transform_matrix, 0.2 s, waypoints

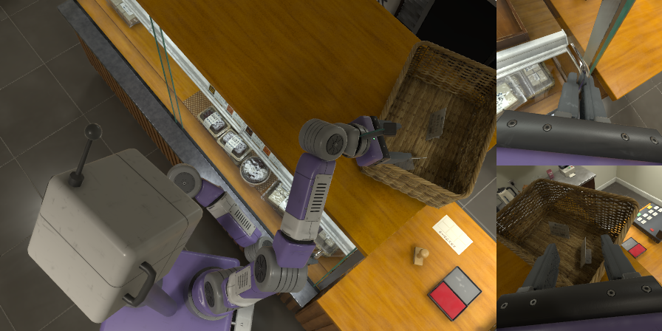R 347 -496 987, 34 -80 -50, -93 -36 -5, 60. L 189 -412 411, 14 -77 -63, -98 -18 0, 10. Camera -137 -215 1922, 37 3 -93, 15 -99 3
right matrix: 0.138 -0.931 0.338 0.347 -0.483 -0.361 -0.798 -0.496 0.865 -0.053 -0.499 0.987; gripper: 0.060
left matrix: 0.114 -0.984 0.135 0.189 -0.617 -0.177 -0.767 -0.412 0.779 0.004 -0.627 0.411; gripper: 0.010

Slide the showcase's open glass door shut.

right matrix: 0.138 -0.931 0.337 0.348 -0.484 -0.361 -0.797 -0.499 0.864 -0.053 -0.500 0.986
left matrix: 0.106 -0.986 0.130 0.171 -0.611 -0.168 -0.774 -0.438 0.785 0.002 -0.620 0.411; gripper: 0.007
